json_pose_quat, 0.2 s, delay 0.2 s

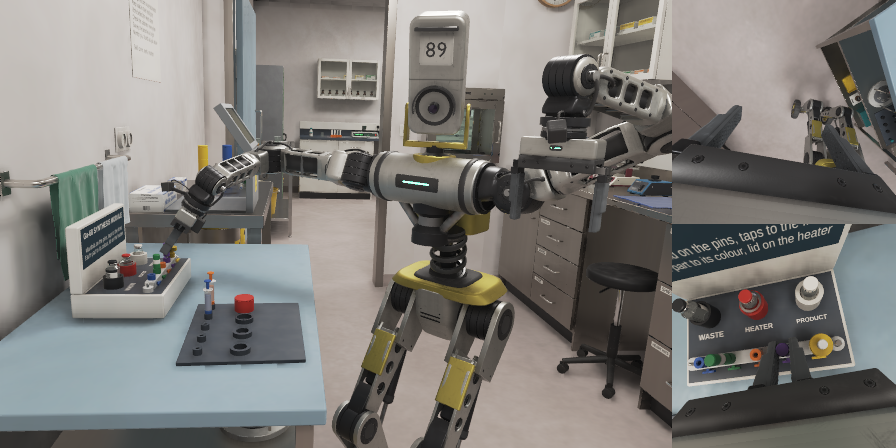R 471 -499 915, 42 -35 -84, -65 -76 0, 15. L 323 398 1119, 0 0 -100, 0 -100 0, 110. Base. Camera 1134 682 1268, -72 -66 -21, -68 74 3
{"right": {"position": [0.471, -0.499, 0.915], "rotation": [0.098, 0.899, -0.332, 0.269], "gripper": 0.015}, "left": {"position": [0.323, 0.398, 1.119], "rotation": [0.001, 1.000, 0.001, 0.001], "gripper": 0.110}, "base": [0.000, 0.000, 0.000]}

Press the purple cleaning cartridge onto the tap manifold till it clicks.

{"right": {"position": [0.468, -0.499, 0.888], "rotation": [0.092, 0.905, -0.334, 0.248], "gripper": 0.000}, "left": {"position": [0.325, 0.397, 1.119], "rotation": [0.000, 1.000, 0.001, 0.000]}}
